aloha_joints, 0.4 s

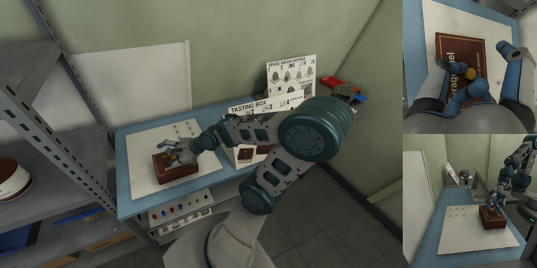R joints 66 -81 -13 149 -15 6 71, 456 26 90, 50 41 -77, 65 -76 2, 22, tips 0 -19 158, 83 0 158, 0 21 159, 24 0 98. Torso joints 575. Base. Camera 27 125 672, 62 -33 -71, -47 -88 1
[1.152, -1.413, -0.227, 2.600, -0.268, 0.105, 1.238, 0.13, 0.000, -0.019, 0.158, 0.083, 0.000, 0.158, 0.000, 0.021, 0.159, 0.024, 0.000, 0.098, 0.575, 0.000, 0.000, 0.000]

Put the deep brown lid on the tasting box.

[1.152, -1.414, -0.226, 2.599, -0.268, 0.105, 1.239, 0.22, 0.000, -0.028, 0.156, 0.082, 0.000, 0.157, 0.000, 0.029, 0.157, 0.024, 0.000, 0.099, 0.575, 0.000, 0.000, 0.000]
